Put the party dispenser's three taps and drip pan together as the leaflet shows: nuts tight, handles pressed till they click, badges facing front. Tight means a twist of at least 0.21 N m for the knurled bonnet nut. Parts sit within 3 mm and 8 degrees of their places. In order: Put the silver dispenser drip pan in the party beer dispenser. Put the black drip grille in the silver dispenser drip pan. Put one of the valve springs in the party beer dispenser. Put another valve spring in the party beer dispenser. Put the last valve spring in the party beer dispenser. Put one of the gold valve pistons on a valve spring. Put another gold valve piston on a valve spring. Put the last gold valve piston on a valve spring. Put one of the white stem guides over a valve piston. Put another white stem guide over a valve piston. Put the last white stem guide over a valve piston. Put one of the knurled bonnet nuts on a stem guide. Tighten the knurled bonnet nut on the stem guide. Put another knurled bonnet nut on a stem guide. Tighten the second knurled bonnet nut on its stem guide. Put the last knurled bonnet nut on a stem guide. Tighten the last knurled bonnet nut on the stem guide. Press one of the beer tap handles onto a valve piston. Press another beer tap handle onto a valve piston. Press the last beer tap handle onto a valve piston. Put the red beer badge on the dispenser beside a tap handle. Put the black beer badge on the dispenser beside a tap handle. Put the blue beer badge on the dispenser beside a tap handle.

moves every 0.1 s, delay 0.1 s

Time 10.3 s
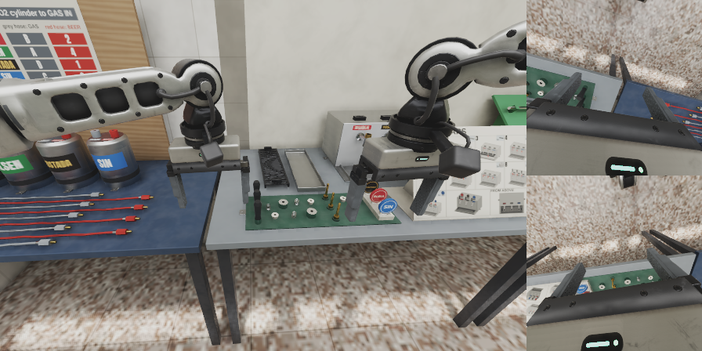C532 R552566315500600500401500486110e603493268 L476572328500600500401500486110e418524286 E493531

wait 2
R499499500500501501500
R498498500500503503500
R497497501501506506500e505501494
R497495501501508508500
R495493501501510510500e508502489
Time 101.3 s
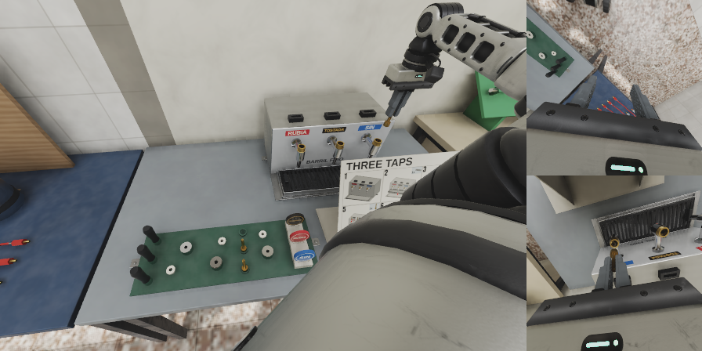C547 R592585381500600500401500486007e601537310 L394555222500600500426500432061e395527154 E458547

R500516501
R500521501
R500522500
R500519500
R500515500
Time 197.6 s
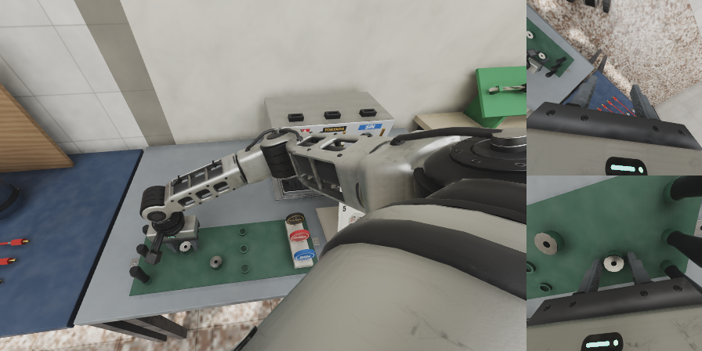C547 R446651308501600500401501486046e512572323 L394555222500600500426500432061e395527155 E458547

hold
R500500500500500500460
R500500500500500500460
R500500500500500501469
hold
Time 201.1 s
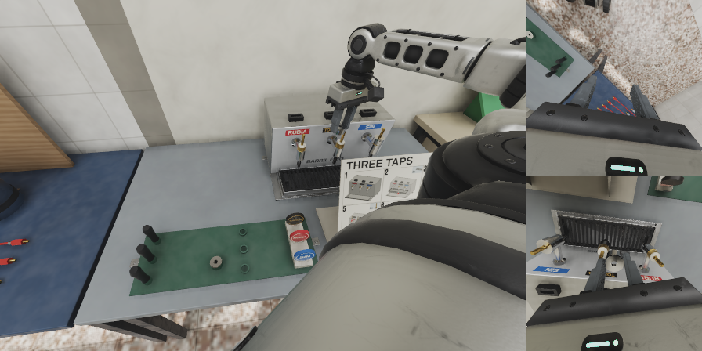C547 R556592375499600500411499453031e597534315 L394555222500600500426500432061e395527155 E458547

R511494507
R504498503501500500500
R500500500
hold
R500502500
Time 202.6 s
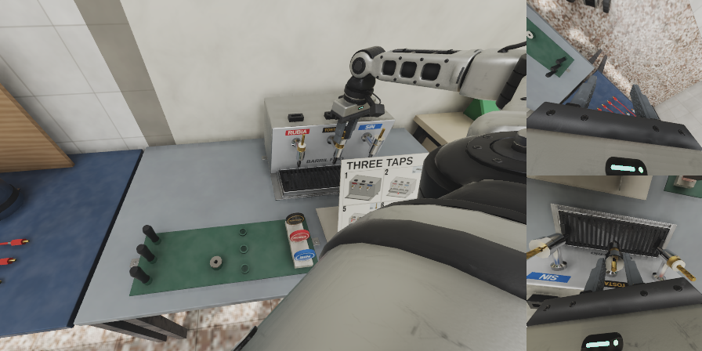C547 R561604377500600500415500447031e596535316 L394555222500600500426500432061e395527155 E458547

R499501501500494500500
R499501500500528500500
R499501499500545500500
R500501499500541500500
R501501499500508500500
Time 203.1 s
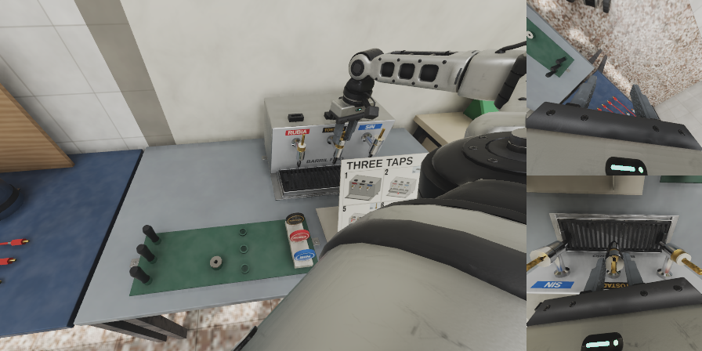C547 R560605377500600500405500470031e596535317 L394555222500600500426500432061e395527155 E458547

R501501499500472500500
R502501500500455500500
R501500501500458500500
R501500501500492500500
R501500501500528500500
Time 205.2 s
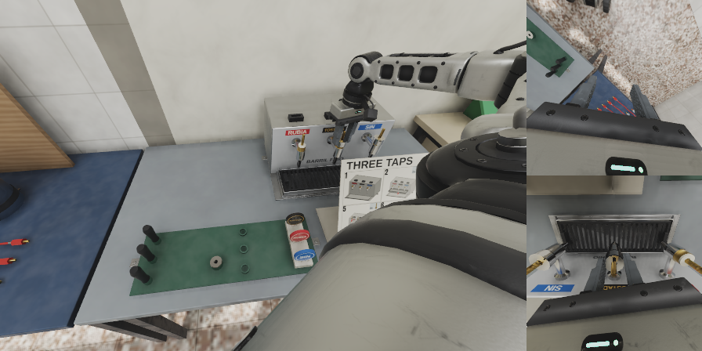C547 R561607377500600500404500473031e596535317 L394555222500600500426500432061e395527155 E458547

R500502500500554500500
R500502500500555500500
R500502500500555500500
R500502500500554500500
R500502500500554500500
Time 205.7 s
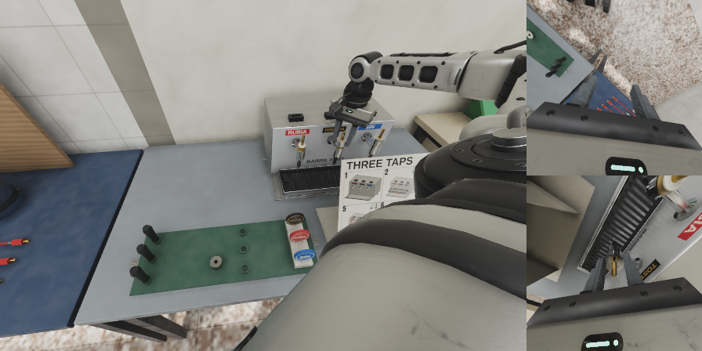C547 R561607377500600500426500567031e596534317 L394555222500600500426500432061e395527155 E458547

R500502500500555500500
R500502500500555500500
R500502501500554500500
R499502501500554500500
R499502501500555500500
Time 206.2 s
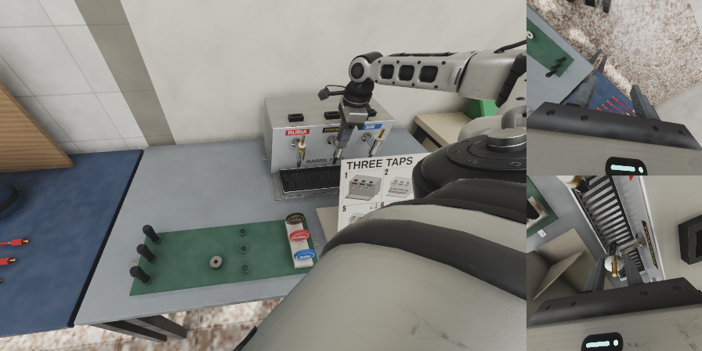C547 R561607377500600500517500598031e596534317 L394555222500600500426500432061e395527155 E458547

R500502501500551500500
R500502501500532500500
R500502501500512500500
hold
hold
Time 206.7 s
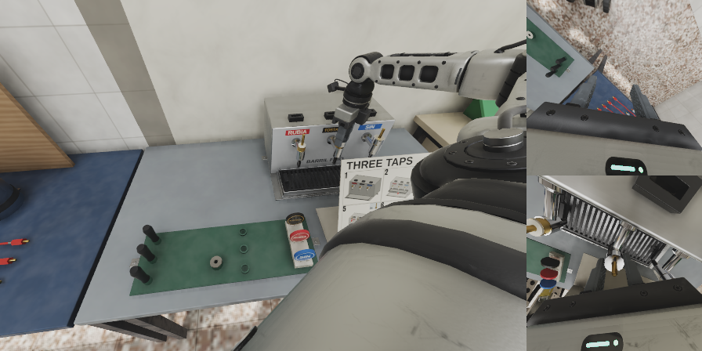C547 R561607377500600500569500572031e596534317 L394555222500600500426500432061e395527155 E458547

R500502501500500500510
hold
hold
hold
R499499500500496500500
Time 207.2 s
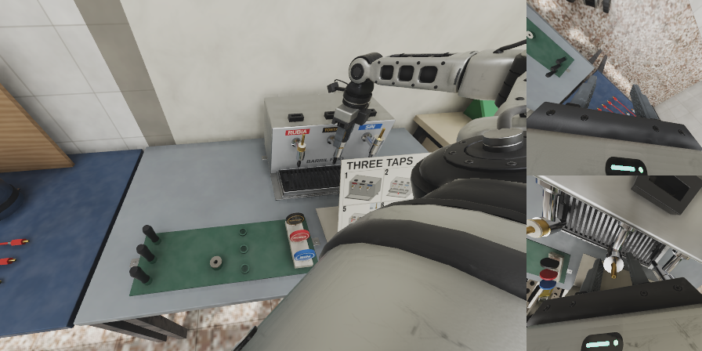C547 R561607377500600500569500572041e596534317 L394555222500600500426500432061e395527155 E458547

R499500500500478500500
R500500500500457500500
R500500500500448500500
R500500500500446500500
R500500500500446500500
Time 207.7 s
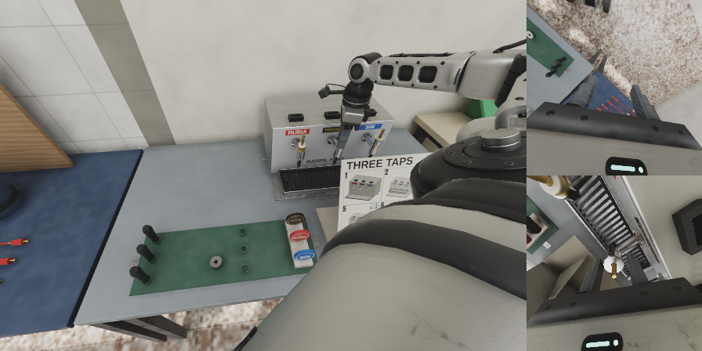C547 R560607377500600500514500599041e596534317 L394555222500600500426500432061e395527155 E458547

R500500500500446500500
R500500500500446500500
R500500500500446500500
R500499500500446500500
R500499500500445500500
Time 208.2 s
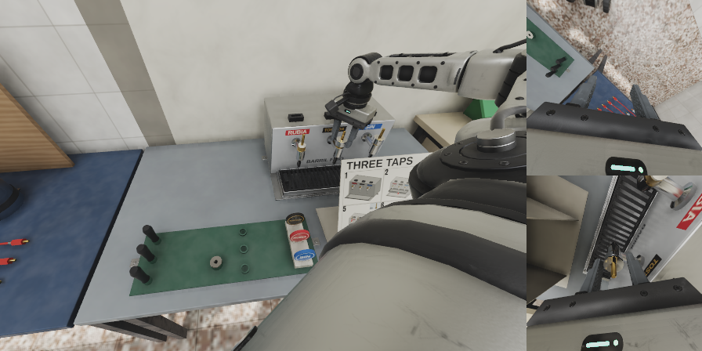C547 R560607377500600500423500564041e596534317 L394555222500600500426500432061e395527155 E458547

R500500500500445500500
R500500500500446500500
R500500500500446500500
R500500500500446500500
R500500500500446500500
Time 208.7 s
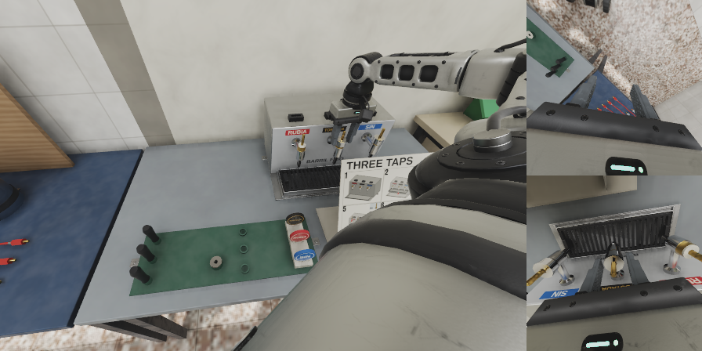C547 R560607377500600500406500467041e596534317 L394555222500600500426500432061e395527155 E458547

R501500500500446500500
R501500500500446500500
R500500500500446499500
R500500500500446499500
R499500500500446500500e500504500 Le499500500
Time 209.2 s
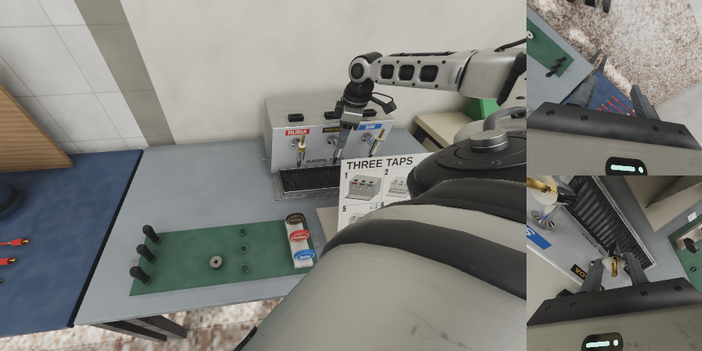C547 R561607377500600500478500402041e596534317 L394555222500600500426500432061e395527155 E458547

R500500500500446500500
R500500500500445500500
R501500500500446500500
R500499500500446500500
R500500500500446500500
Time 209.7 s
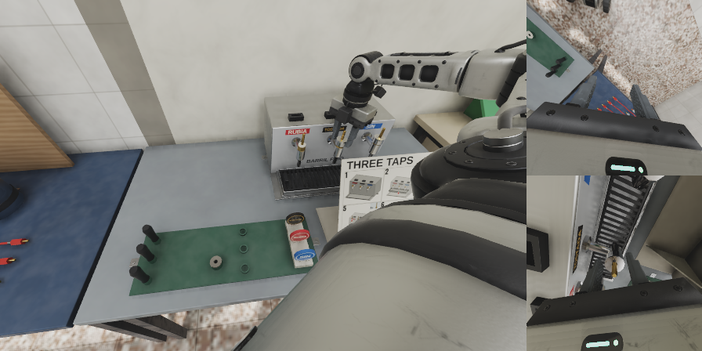C547 R561607377500600500572500430041e596534317 L394554222500600500426500432061e395527155 E458547

R500500500500446500500
R500500500500446500500
R500500500500449500500
R500500500500468500500
R500500500500489500500
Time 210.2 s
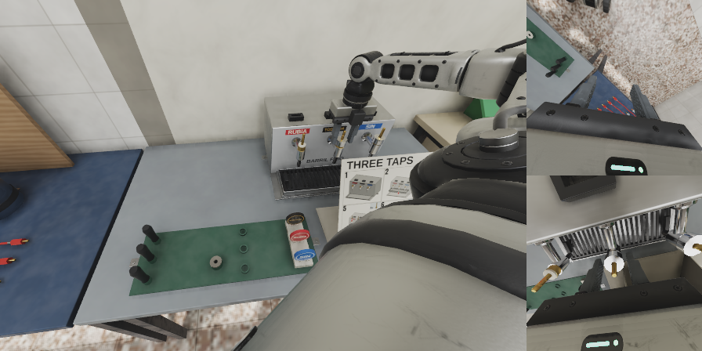C547 R561606377500600500598500519041e596534317 L394554222500600500426500432061e395527155 E458547

hold
hold
R500500500500500500460
hold
hold
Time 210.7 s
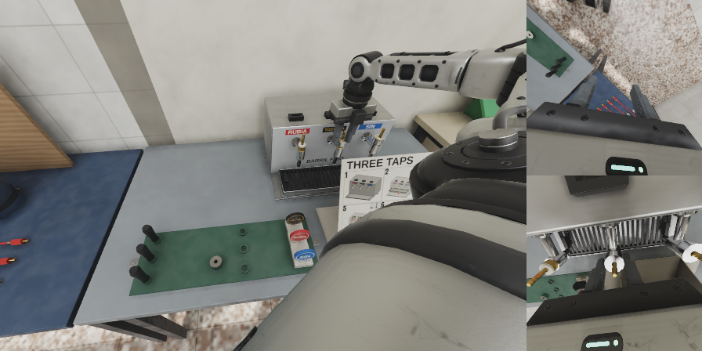C547 R561606377500600500597500523031e596534317 L394554222500600500426500432061e395527155 E458547

hold
R500500500500513500500
R500500500500534500500
R500501500500549500500
R500501500500554500500
R500501500500554500500
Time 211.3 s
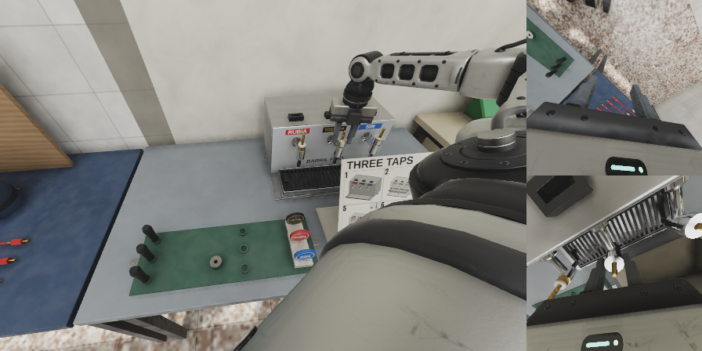C547 R561607377500600500598500480031e596534317 L394554222500600500426500432061e395527155 E458547

R500501500500554500500
R500501500500554500500
R500501500500554500500
R500501500500554500500
R500501501500555500500
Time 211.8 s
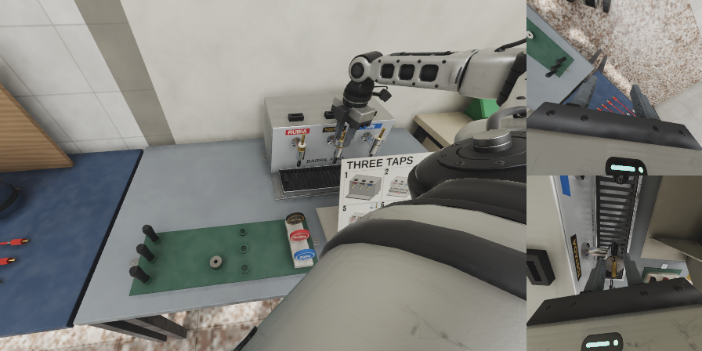C547 R561607377500600500534500406031e596534317 L394554222500600500426500432061e395527155 E458547

R500501501500555500500
R500501501500554500500
R500501501500554500500
R500501501500554500500
R500501501500554500500
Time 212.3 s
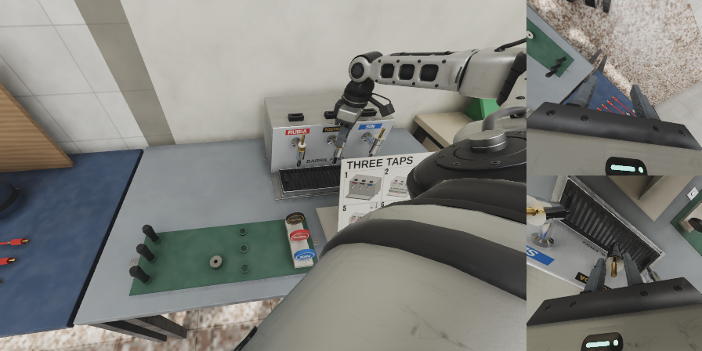C547 R561607377500600500438500422031e596533317 L394554222500600500426500432061e395527155 E458547

R500501501500555499500
R500501501500555499500
R500501501501554500500
R500501501501554500500
R500501501500554500500
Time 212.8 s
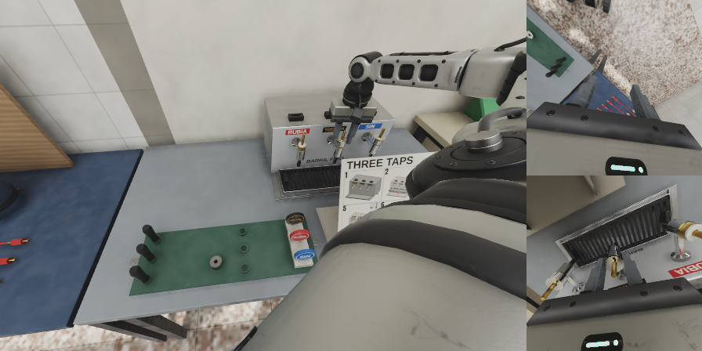C547 R561607377500600500401500512031e596533317 L394554222500600500426500432061e395527155 E458547

R500501501500554500500
R500501501500555500500
R500501501500555500500
R500501501500554500500e501504499 Le499500500
R500501501500554500500
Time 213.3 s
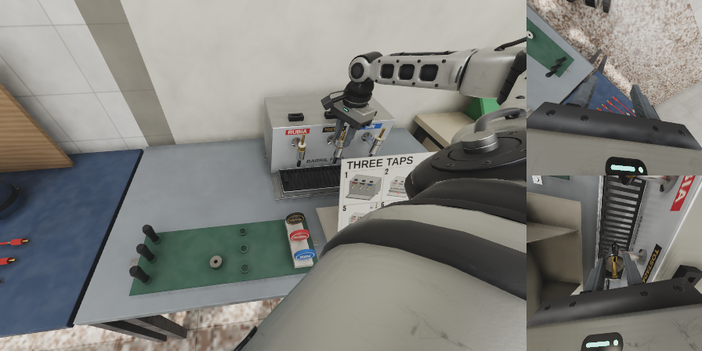C547 R560607377500600500459500591031e596533317 L394554222500600500426500432061e395527155 E458547

R500501501500554500500
R500501501500554500500
R500501501500555500500
R500501501500543500500
R500501500500520500500
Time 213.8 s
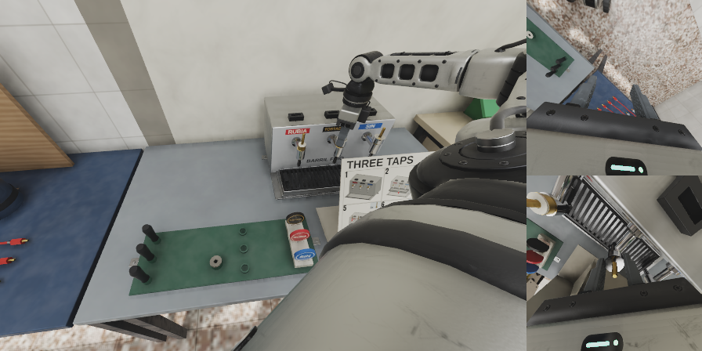C547 R560606377500600500556500583031e596534317 L394554222500600500426500432061e395526155 E458547

R500501500500505500500
hold
hold
R500501500500500500510
hold
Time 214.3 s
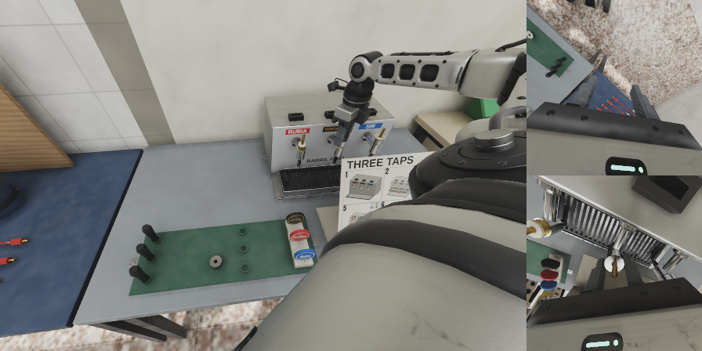C547 R560606377500600500570500571031e596534317 L394554222500600500426500432061e395526155 E458547

hold
hold
R500499500500488500500
R500499501500466500500
R500500500500451500500
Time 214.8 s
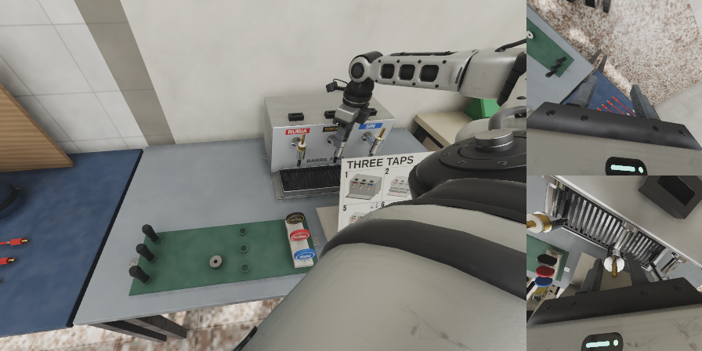C547 R560607377500600500559500580041e596534317 L394554222500600500426500432061e395526155 E458547

R500500500500446500500
R500500500500445500500
R500500500500446500500
R500500500500446500500
R500500500500446500500
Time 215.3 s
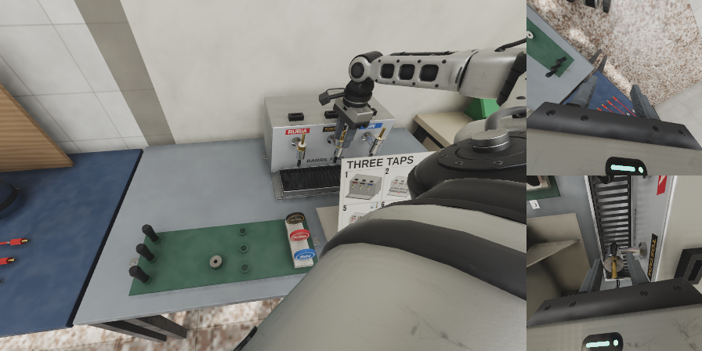C547 R560607377500600500464500593041e596534317 L394554222500600500426500432061e395526155 E458547

R500500500500446500500
R500500500500446500500
R500500500500445500500
R500500500500445500500
R500500500500446500500
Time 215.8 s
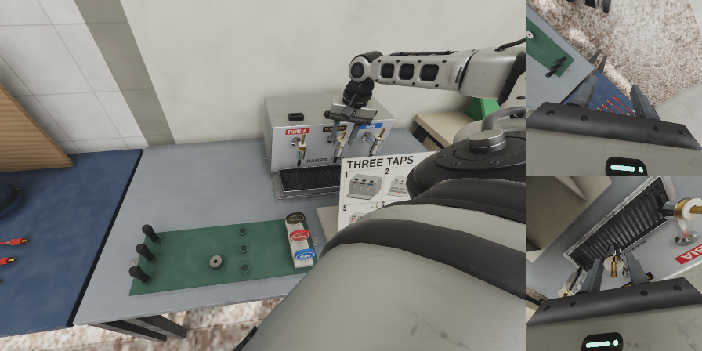C547 R560607377500600500402500517041e596533317 L394554222500600500426500432061e395526155 E458547

R500500500500446500500
R501500500500446500500
R501500500500446500500
R500500500500446500500
R500500500500446500500
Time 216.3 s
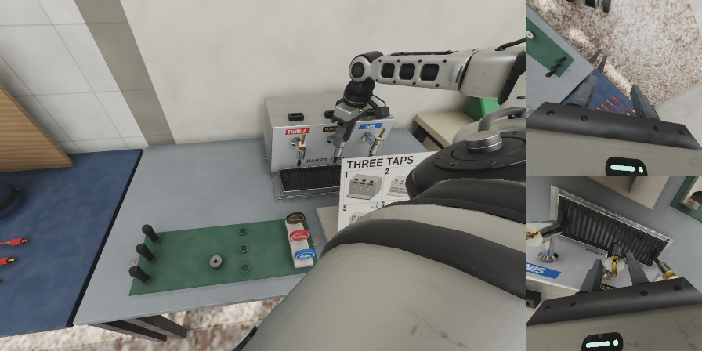C547 R561607377500600500433500425041e596533317 L394554222500600500426500432061e395526155 E458547

R500500500500445500500
R500500500500445500500
R500500500500446500500
R500500500500446500500
R500500500500446500500
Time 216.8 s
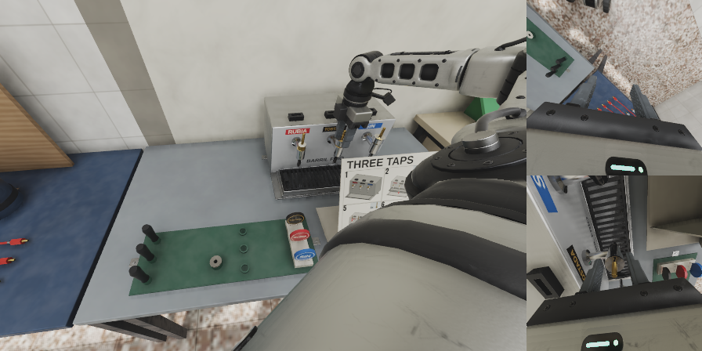C547 R561606377500600500529500404041e596533317 L394554222500600500426500432061e395526155 E458547

R500500500501446500500
R499500500501445500500
R500500500500445500500
R500500500500446500500
R500500500500446500500
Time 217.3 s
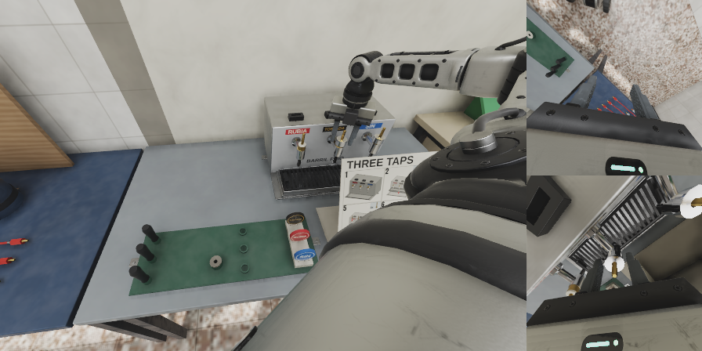C547 R561607377500600500597500475041e596533317 L394554222500600500426500432061e395526155 E458547

R500500500500458500500
R500500500500480500500
R500500500500495500500
hold
hold
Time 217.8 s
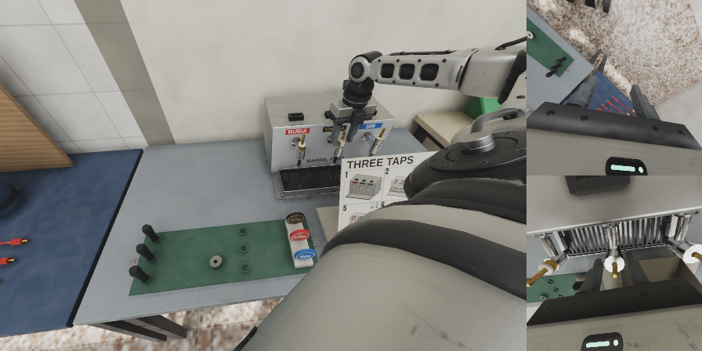C547 R560607377500600500597500523041e596533317 L394554222500600500426500432061e395526155 E458547

R500500500500500500460
hold
hold
hold
R500500500500513500500
R500500500500534500500
